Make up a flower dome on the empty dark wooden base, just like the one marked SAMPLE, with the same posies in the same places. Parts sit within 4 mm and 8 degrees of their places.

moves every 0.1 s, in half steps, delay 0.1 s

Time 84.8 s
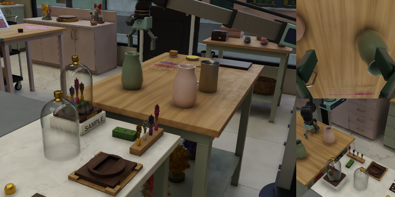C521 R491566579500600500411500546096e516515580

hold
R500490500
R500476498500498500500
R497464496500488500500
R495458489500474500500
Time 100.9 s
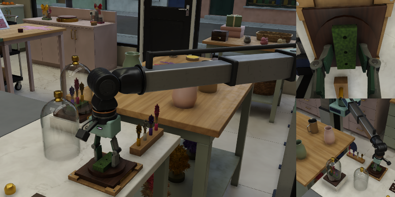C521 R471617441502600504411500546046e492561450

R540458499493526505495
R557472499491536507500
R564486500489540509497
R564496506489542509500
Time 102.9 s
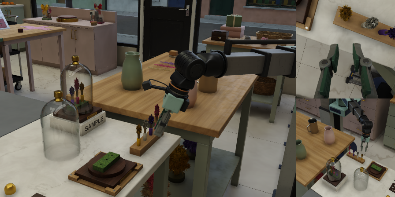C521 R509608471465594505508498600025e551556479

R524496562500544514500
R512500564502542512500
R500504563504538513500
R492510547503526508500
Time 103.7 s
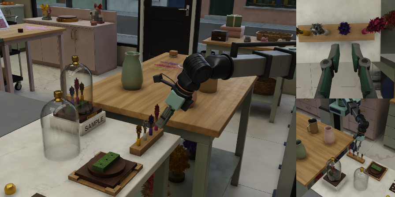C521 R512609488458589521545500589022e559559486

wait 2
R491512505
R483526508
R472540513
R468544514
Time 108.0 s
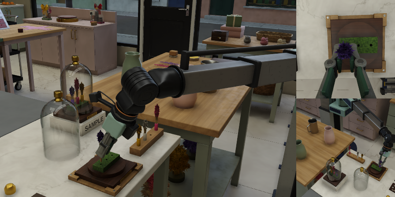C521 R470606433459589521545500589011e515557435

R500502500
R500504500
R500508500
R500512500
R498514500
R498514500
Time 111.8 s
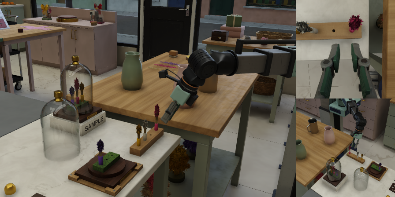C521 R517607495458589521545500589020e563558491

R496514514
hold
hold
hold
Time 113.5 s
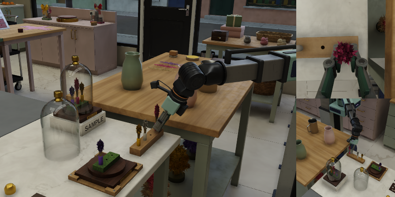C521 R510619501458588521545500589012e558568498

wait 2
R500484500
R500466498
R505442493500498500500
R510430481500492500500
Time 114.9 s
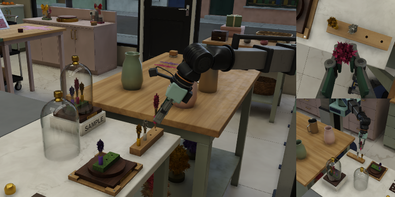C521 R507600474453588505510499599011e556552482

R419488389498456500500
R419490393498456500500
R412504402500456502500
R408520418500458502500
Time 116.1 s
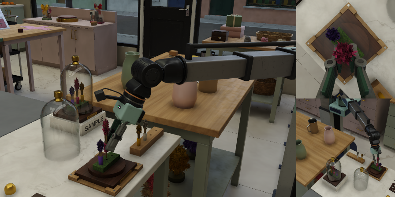C521 R473606442457588482461500592011e520557463

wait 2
R500504500
R500508500
R500512500
R502512500
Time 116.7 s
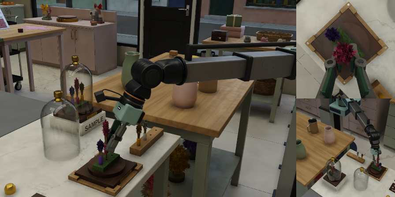C521 R473607442457588482461500592011e520558463

R502512502
R500512500
R500514500
R500514500
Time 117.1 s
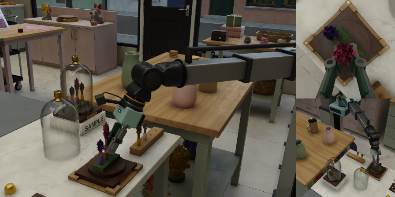C521 R473610442457588482461500592011e520560463

R500512500
R500512500
R500512500
R500512500500500500510
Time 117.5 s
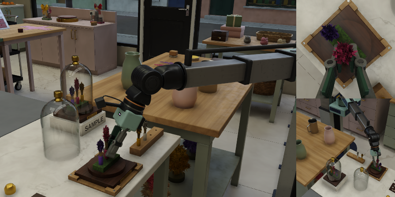C521 R473612442457588482461500592011e520562463

R500508500500500500508
hold
hold
hold
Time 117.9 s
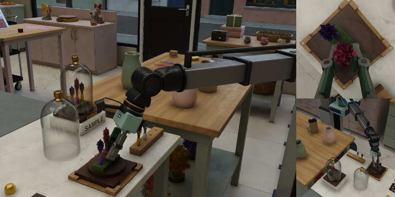C521 R473613442457588482461500592020e520563463

hold
R510488503
R519476508
R536458519500506500500
R549452528500514500500
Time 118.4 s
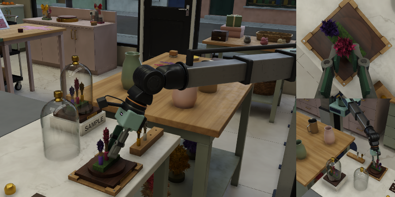C521 R475611443457588482461500592020e522562464

R552462535500526500500
R551482541500536500500
R545496540500542500500
R543502542500544500500
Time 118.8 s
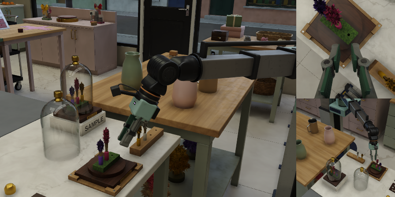C521 R484605449455588489476500597020e531556466

R543502542500546500500
R543504542502546500500
R543504540502546500500
R543504540502544500503
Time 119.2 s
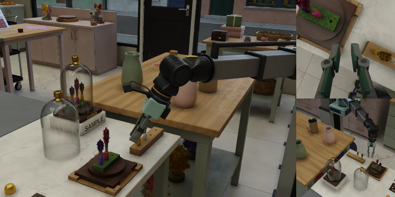C521 R491606455453588500500500600020e540556467

R543502540500544500500
R543504542500544500500
R541506542500544500500
R533512541500540500500
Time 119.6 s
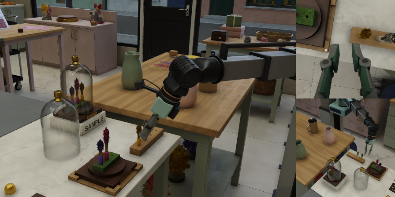C521 R499606463455588514530500596023e546557467

R518516531500530500500
R503518521
R497514510
hold
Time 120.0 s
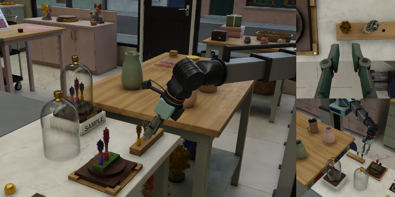C521 R502609468458588521545500589023e549559468

hold
hold
R489512505
R481526510
R470540514
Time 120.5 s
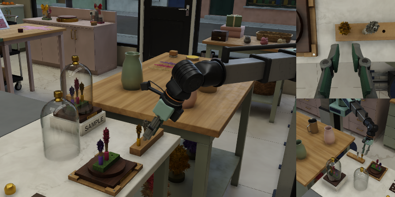C521 R502610468458588521545500589023e548560468

R468544516
R472538513
R479530509
R489516507
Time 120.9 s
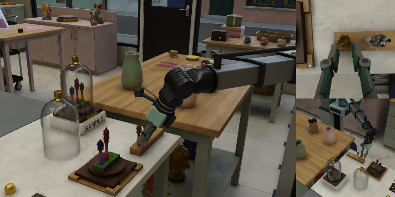C521 R497616470458588521545500589023e543566470

R496508503
hold
R500500500500500500485
hold
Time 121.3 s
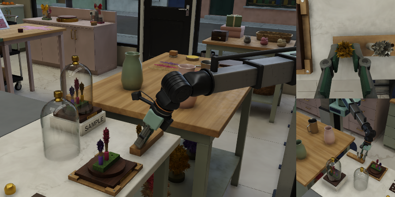C521 R495619472458588521545500589023e542568471

hold
hold
hold
hold
R500484500
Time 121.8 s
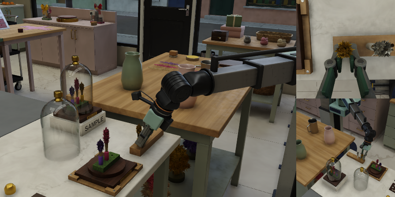C521 R495619472458588521545500589011e542568471

R500466500
R497446496500496500500
R493436489500488500500
R485448478500476500500
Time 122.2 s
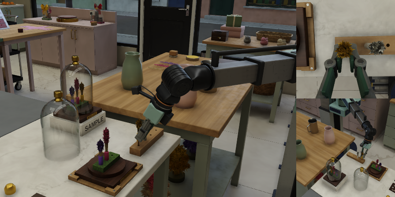C521 R495613471458588520544500590011e542564471

R478468469500464500500
R473484462500456500500
R471490458500454500500
R471488458500452500500
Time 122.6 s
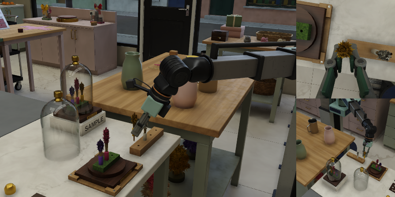C521 R491607466455588511524500597011e540558471

R473488458500452500500
R473490458500452500500
R473490458500454500500
R473490458498454500500
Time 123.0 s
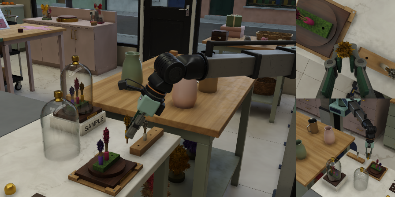C521 R486605459454589498495500600011e536556471

R471490458498454500500
R467498459498456502500
R463506461500462502500
R466516469500476500500
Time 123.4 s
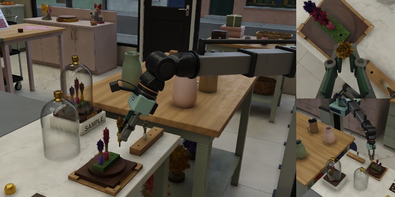C521 R482604452455588487471500596011e530555470

R474518481500488500500
R485514490
hold
hold
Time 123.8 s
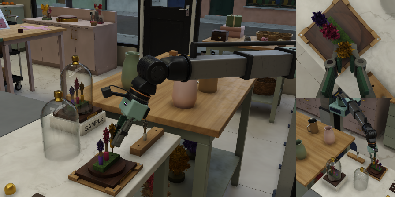C521 R477607448457588482461500592011e524557469

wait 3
R500502500
R500506502
R500510502
R500512500
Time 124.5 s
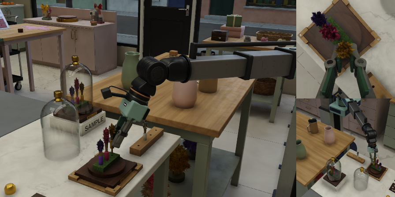C521 R477607448457588482461500592011e524557469

R500512500
R500512500
R500512500
R500512500
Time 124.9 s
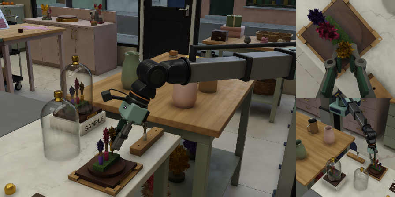C521 R477609448457588482461500592011e524559469

R500514500
R500514500
R500512500
R500512500
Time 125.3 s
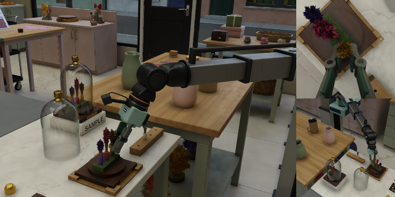C521 R477612448457588482461500592011e524561469

R500510500500500500510
R500506500500500500508
hold
hold
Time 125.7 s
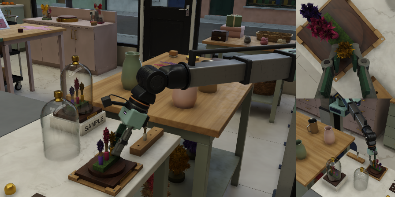C521 R477613448457588482461500592021e524563469

hold
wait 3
R510490503
R519474507
R535450511
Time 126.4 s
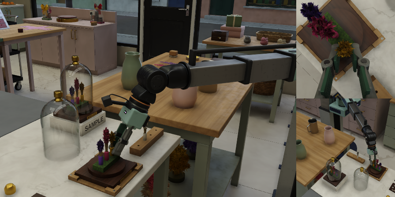C521 R477612448457588482461500592020e524563469

R543430510500500498508
R540410501503500494500
R525402495503500490511
R479408503505500489500
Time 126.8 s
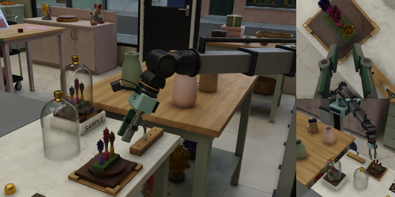C521 R484600449458589482461500592030e530553470

R435424520505500489504
R403438534505500489500
R392442539503500490504
R392444539503500490500
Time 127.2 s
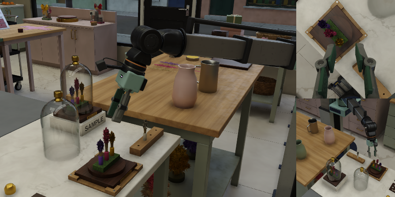C521 R474587453464592485461500592037e519539471

R390444540503500490503
R390446540505500491500
R392446541505500491504
R394446539505500491500
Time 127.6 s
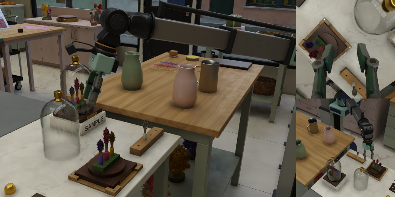C521 R455577460470595487461500592044e498529475

R396450539505500491500
R407464534503500492500
R422480530503500494500
R445496523
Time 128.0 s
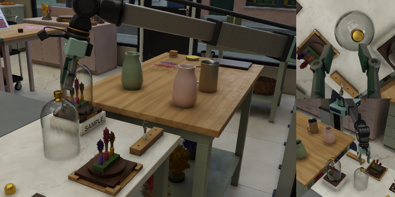C521 R437569467475596489461500592045e477520479

R466506516
R483510508
R494506503
hold
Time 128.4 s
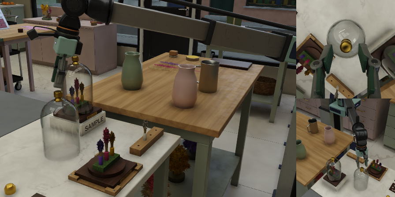C521 R431570469476597490461500592045e469519482

hold
R502514500
R502530500
R502544500
R500546500
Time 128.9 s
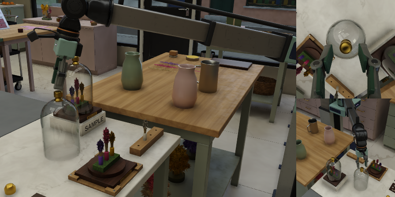C521 R432572469476597490461500592045e469521482

R500540500
R500532500
R500520500
R500510500
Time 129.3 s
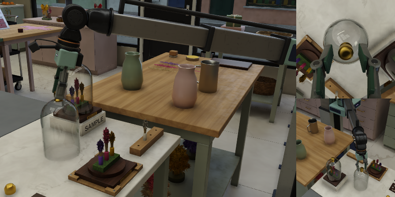C521 R432579469476597490461500592045e469528482

hold
R500500500500500500470
hold
hold
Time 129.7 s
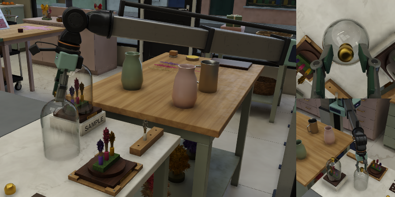C521 R432580469476597490461500592045e469529482

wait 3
R500500500
hold
hold
R500486500
R504468499
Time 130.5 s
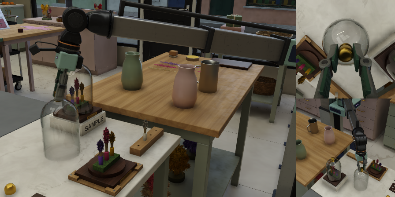C521 R432580469476597490461500592025e469529482

R513438492
R526414483
R540396471
R553390462
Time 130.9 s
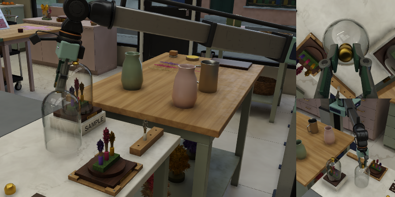C521 R434570467476597490461500592025e471522481

R562390458
R564392456
R564394456
R568400454
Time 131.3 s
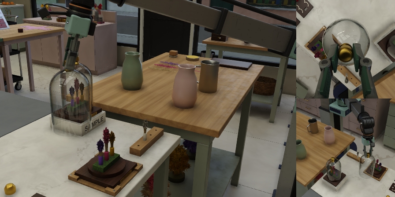C521 R443554461476597490461500592025e479505474

R580414446
R589434439
R597464432
R597492432
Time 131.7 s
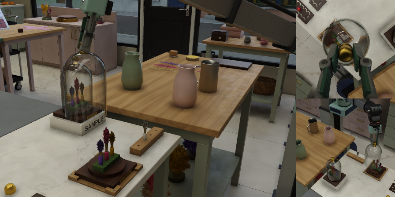C521 R458538450476597490461500592025e491492466

R578532445
R553566464
R525592481
R511598493
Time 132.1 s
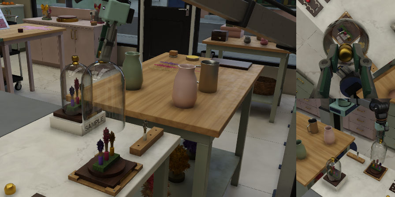C521 R470544441476597490461500592025e505495458

R504598499
R502592500
R500580500
R500564500
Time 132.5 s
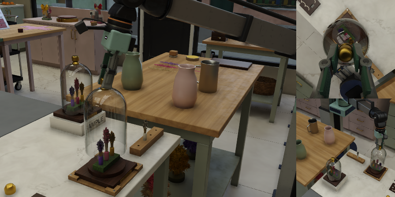C521 R471562441476597490461500592025e507511457

R502546502
R502530502
R502516502
hold
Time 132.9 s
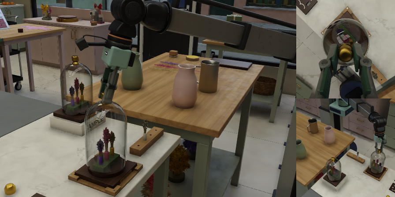C521 R471570441476597490461500592025e507520457

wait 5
R502496500
hold
hold
R502498500
R502502500
R500506500
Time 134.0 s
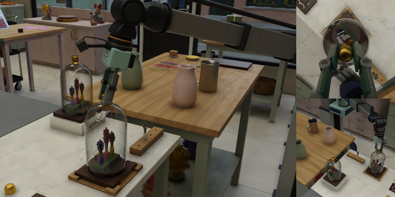C521 R471571441476597490461500592025e507521457

R500510500
R500510500
R502510500
R502510500
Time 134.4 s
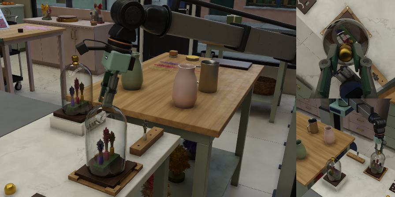C521 R471573441476597490461500592025e507523457

R502510500
R500510500500500500525
hold
hold
